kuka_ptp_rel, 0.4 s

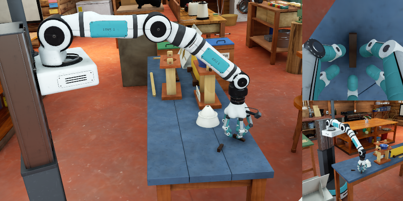R joints 15 85 46 0 48 -161, 723 -171 29, 0 0 -100, -83 56 0, 45, tips 0 -31 147, 29 -9 147, 18 25 146, -18 25 146, -29 -9 146. Torso joints 887. Base. Camera -11 -1106 713, 32 86 -40, 92 -37 -7

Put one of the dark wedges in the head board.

PTP_REL {A1 -0.03, A2 2.25, A3 -2.44, A4 0.00, A5 0.18, A6 0.03}
GRIP(45.9)
